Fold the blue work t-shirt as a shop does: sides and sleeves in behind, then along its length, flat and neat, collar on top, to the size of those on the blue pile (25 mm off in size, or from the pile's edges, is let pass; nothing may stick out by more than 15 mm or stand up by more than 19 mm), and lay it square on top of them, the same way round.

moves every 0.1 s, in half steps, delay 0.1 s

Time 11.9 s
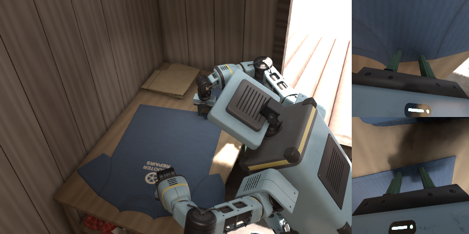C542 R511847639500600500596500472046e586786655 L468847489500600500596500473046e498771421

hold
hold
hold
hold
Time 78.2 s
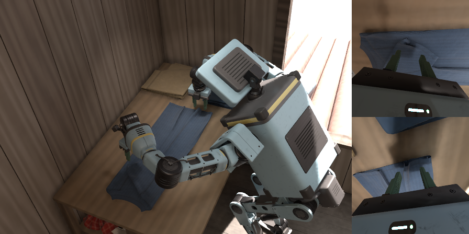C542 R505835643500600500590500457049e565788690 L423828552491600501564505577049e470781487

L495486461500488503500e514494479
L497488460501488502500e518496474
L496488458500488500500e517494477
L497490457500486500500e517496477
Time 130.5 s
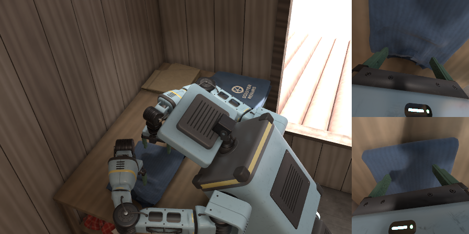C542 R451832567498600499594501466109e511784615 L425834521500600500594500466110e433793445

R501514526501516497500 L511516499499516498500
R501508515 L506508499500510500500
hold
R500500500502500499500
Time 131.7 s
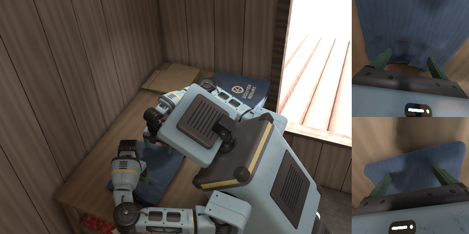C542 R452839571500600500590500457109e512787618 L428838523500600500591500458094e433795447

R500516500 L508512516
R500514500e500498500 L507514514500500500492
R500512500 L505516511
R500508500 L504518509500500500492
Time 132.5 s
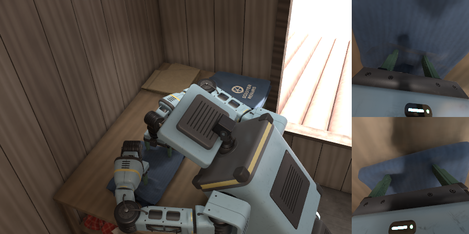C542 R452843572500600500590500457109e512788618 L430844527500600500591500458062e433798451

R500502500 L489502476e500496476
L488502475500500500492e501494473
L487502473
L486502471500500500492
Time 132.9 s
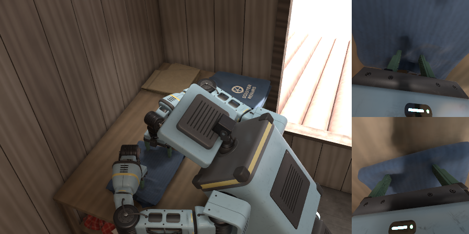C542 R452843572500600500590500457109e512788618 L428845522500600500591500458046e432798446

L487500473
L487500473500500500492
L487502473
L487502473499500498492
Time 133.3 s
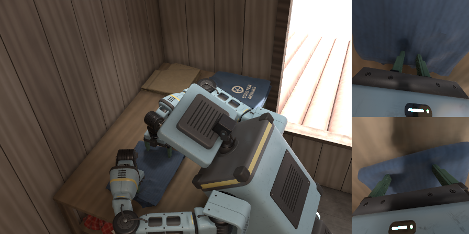C542 R452844572500600500590500457109e512788618 L425845516500600500591500457030e433799440

L487500473
L487500473500500500494
L487500473
L487500473
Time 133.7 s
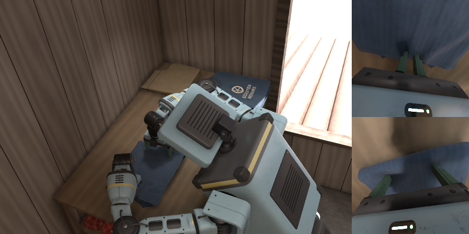C542 R452844572500600500590500457109e512788618 L422845510500600500590500457016e433799435

L488498475
L490494478
L494482487
L499470498
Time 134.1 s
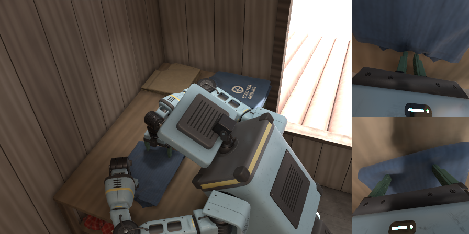C542 R451844572500600500590500457109e512788618 L420844505500600500591500457016e434799430

L508464516
L513466527e497474526
L509480520e498482519
hold
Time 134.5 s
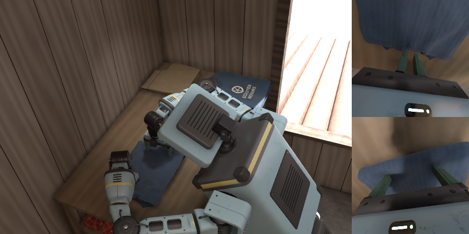C542 R452844572500600500590500457109e512788618 L422837509500600500590500457016e434796433

L500500500
hold
L502500504500500500540
L511498524500500500540
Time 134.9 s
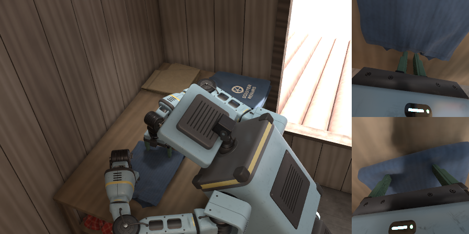C542 R452844572500600500590500457109e512788618 L422837509500600500590500457017e433795434

L518496542500500500540
L520496548500500500540
L520500542501500502540
L515504531501500502540
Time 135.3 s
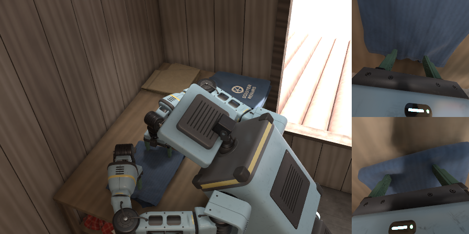C542 R452844572500600500590500457109e512788618 L425836517500600500590500457075e433795440

L509504520500500500528
L504502509
hold
hold
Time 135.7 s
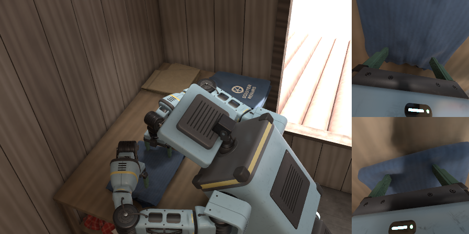C542 R451844572500600500590500457109e512788618 L427837521500600500591500458110e433795445

R502502499 L500512500
R502502499501498502500 L502524499
L501530497
R500502500500500500500 L499526498
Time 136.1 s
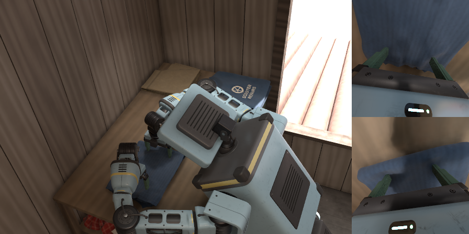C542 R452844571499600500591501458109e512788618 L427840521500600500591500457110e433796445

L500522500
R500504500 L500520500e500504496
L500516500
L500510500
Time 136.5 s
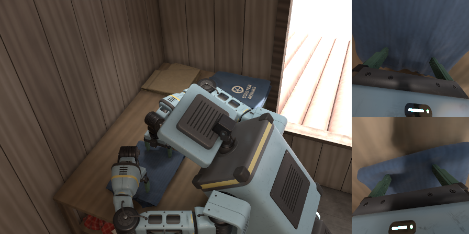C542 R452844572499600500590501457109e512788618 L427845520500600500591500458110e432798444

hold
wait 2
L498502501
R500504500
L500504500
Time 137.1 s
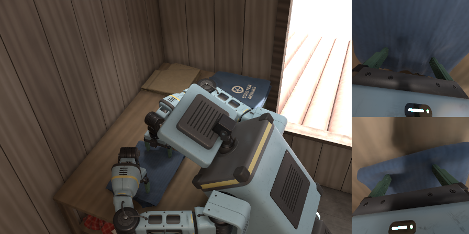C542 R452844571499600500590501457109e512789618 L427846520500600500591500457110e433799444

hold
L500504500
R500504500
hold
hold
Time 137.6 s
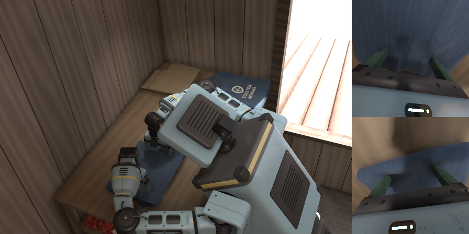C542 R452844571499600500590501457109e512789618 L427846520500600500591500457110e432799444

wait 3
R498504501499496498500 L503502501500498500500
R494504505499492498500 L509504500500494500500
R491504509499488498500 L514504498500488500500
R489504510500486500500 L517504499500484500500
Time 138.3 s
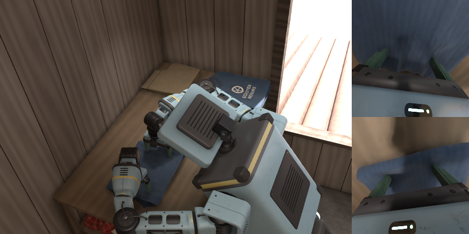C542 R451844572500600500592500461109e512789618 L429846520500600500592500460110e432799444

R485504511500482500500 L520504500500482500500
R484504512500480500500 L522504499500480500500
R484504512500480500500 L523504498500480500500
R483504510500478500500 L526504499500480500500
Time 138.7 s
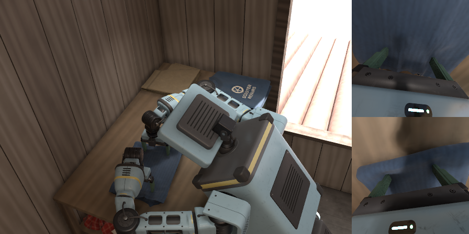C542 R448845574501600499596499473109e511790617 L433846520500600500596500473110e432799443

R483504510502478499500 L527504501500478500500
R482504509502480499500 L525504501500478500500
R484504508500480500500 L523504502500480500500
R486504507500482500500 L521506503500482500500
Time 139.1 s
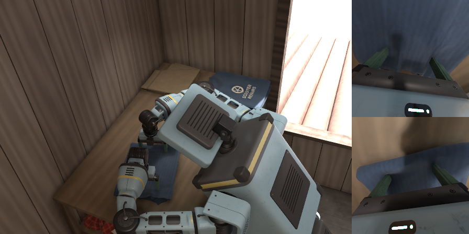C542 R445845576501600500599499488109e510790616 L438846520500600500599500488110e432800443

R487504506501484502500 L520506504500484500500
R488504503501486502500 L517504503500486500500
R491504504500490500500 L512504501
L505504502500496500500
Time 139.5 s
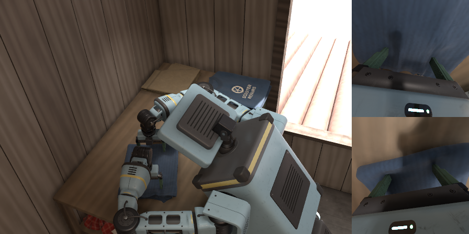C542 R443845577500600500600500499109e509791615 L441846520500600500600500498110e432800444

L503504501
hold
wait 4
R495504503500496500500 L504506500500496500500
R490504502501490502500 L513506500499490498500
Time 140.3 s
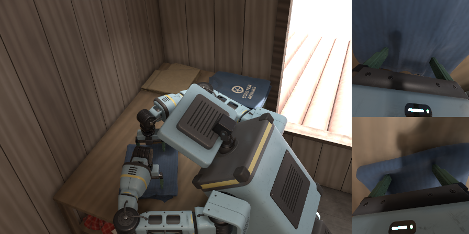C542 R442845577500600500600500500109e508791615 L442846521500600500600500499110e432800444

R486506504501486502500 L519504502499486498500
R485504505500484500500 L520504506500484500500
R484504503500482500500 L523506507500482500500
R484506503500480500500 L523506507500480500500
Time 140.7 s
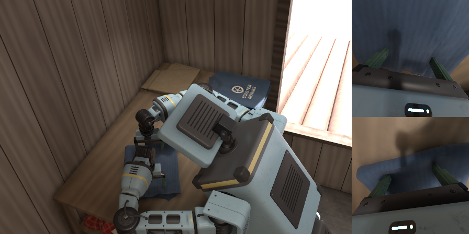C542 R440845577500600500600500509109e507791614 L445846521500600500600500508110e432800445

R483506501500478500500 L526504508500478500500
R481504502500478500500 L527506511500476500500
R480504500500476500500 L530506512500476500500
R479506499501474502500 L530506512500476500500
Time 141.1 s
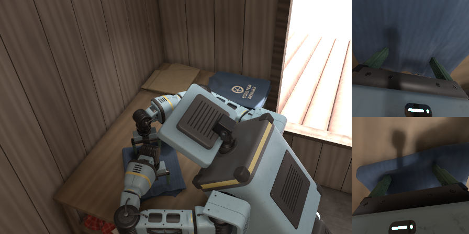C542 R437845578500600500597500524109e505792611 L450846523500600500597500524110e432800448

R479504497503474501500 L529504515500474500500
R479504497502474499500 L530504517500472500500
R480504496500472500500 L530506517500472500500
R480504494500472500500 L528506518500474500500
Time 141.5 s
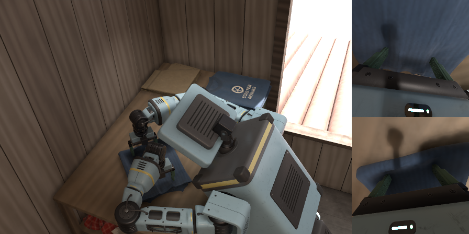C542 R433845577500600501591500541109e502792608 L456846526500600501591500541110e433800452

R481504492500472500500 L530504521500474500500
R481504492500472500500 L530504521500472500500
R482504491500472500500 L528506522500472500500
R484504490500472500500 L526504523500472500500
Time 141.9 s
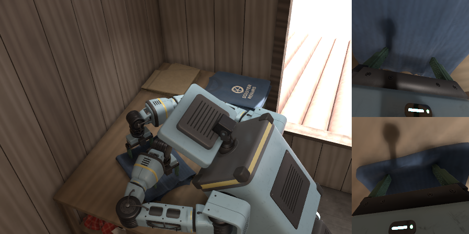C542 R429845575500600500581500559109e500793604 L462846530500600501581499558110e433800458

R485504487500474500500 L525504524500472500500
R485504487500474500500 L525504524500474500500
R488504488500474500500 L523504525500476500500
R490506487500474500500 L521504526500476500500
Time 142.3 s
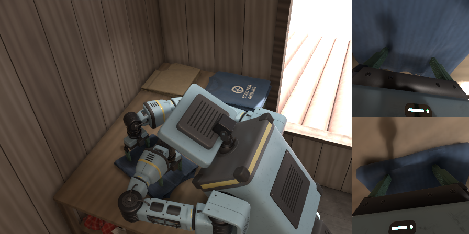C542 R426845573500600500569500573109e498793600 L467846534500600501568499573110e435800465

R490506487500478500500 L520506524500476500500
R490504487502478499500 L517504521500478500500
R492504488502480499500 L514504520500480500500
R494506487500482500500 L514504520500482500500
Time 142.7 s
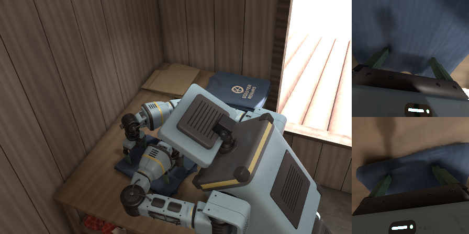C542 R424845570500600500555500583109e496793596 L471846539500600501555499583110e436800470

R495506489500482500500 L513504518500484500500
R496504491500484500500 L510504517500484500500
R497504493500490500500
L503504505497496499500
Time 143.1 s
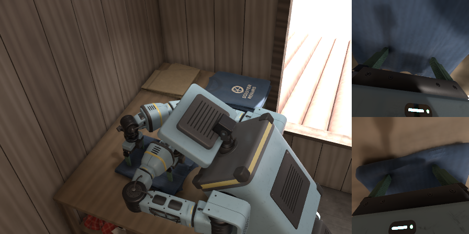C542 R423845568500600500545500590109e495794595 L474846543500600501544499590110e438799475

hold
hold
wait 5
L500506500500500500500
hold
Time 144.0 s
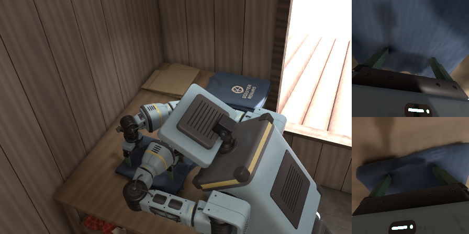C542 R423845568499600500543500590109e495794594 L474846544500600500543500590110e438799476

B497500500
B488500500
B474500500
B460500500
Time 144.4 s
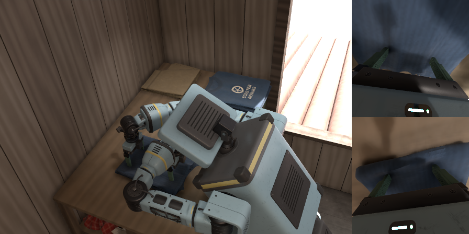C542 R424845567500600500543500590109e496793594 L475846543500600501543499590110e440799475

B449500500
L505504497 B442500501
B439500501
B439500500
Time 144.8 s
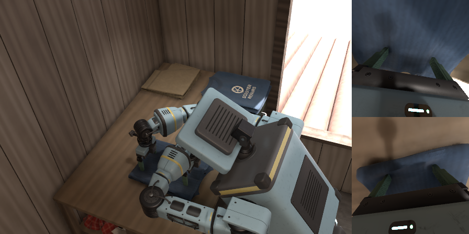C542 R442845558499600500543500590109e514794585 L493846534500600501543499590110e458799466

B444500500
B453500500
B465500500
B478500500
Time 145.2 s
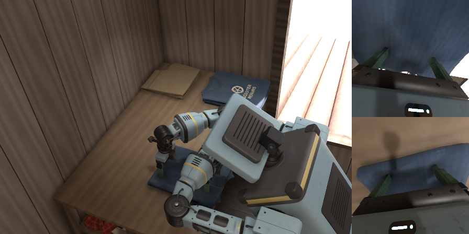C542 R464845547499600500543500590109e536794574 L516846523500600501543499590110e480800455

B491500500
hold
hold
hold
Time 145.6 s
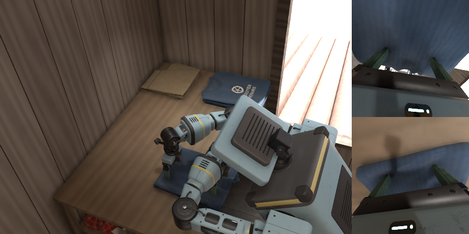C542 R470845545499600500543500590109e542794572 L521846521500600501543499590110e485800453

hold
hold
R498500501 L498500501500500500500
hold
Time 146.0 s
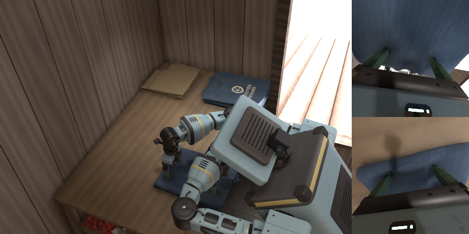C542 R469845545500600500543500590109e541794572 L521846521500600501543499590110e485800453

L500502500
hold
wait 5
R502504499
R505504497 L504504498
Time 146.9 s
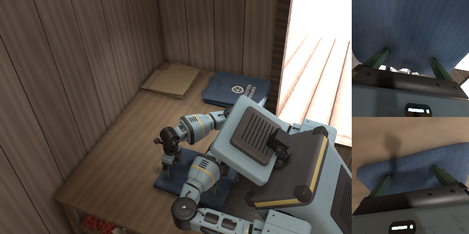C542 R469845545500600500543500590109e541793572 L521846521500600501543499590110e485799453

R507502497 L509504496
R509502496 L511502495
R511504495 L511502495
R511504495 L511504495
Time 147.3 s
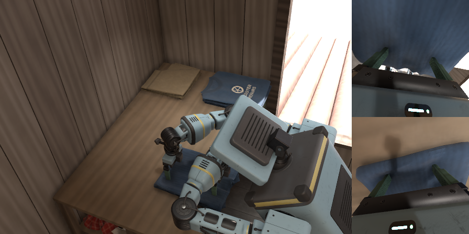C542 R471845545499600500543500590109e542793573 L522846521500600501543499590110e485799453

R509504496 L509504496
hold
hold
hold
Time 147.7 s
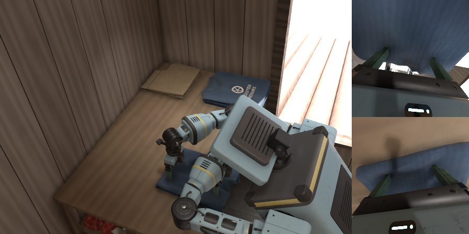C542 R472845544499600500543500590109e543793575 L523846520500600501543499590110e485800453

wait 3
R502500499499500498492 L502500499499500498492
R502488499 L502488499
R500472500500500500492 L502472499500500500492
R500452500 L502452499
R502440499500500500492 L502442499498502501492
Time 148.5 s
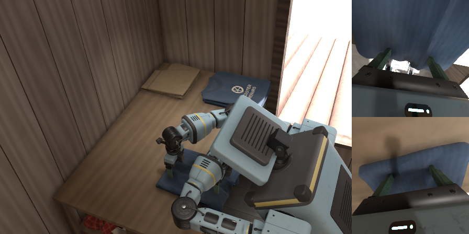C542 R472842544500600500543500590095e543792574 L523843520501600501543499590097e485798453

R508456498498506501500 L498458496498508501500e502466499
R516482501499514503492 L494482492499514503492e501468493
R521496503498518505500 L490494489498518505500e498472486
R525494502498520505500 L490494489498520505496e499478489
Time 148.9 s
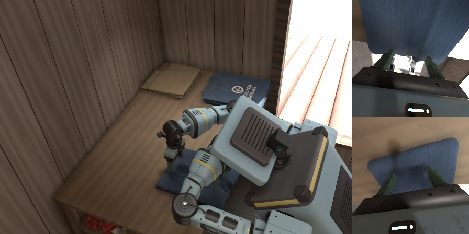C542 R474834544499600499547501588079e544788576 L523835519499600500548500588081e485792453

R529496502498524505500 L490494487496522506500e497488488
R530492503496526506500 L489492485496524506500e497492488
R535496504496526506500 L489494485496526506500e498494490
R537492503496526506497 L487492486496528506500e499488489
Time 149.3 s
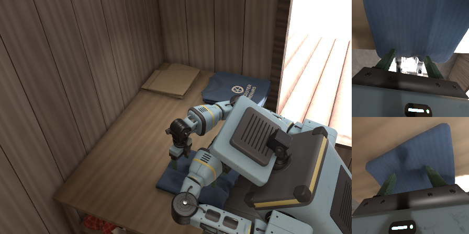C542 R480832544494600499561505579079e549787584 L521834516495600499561504579077e485788451

R538494502496528506497 L485494483496530506500e499478485
R537492503496532506500 L485492483497530508500e501468478
R539494504496532506500 L487494482497532508500e500476482
R541488503497532508500 L485488483497532508500
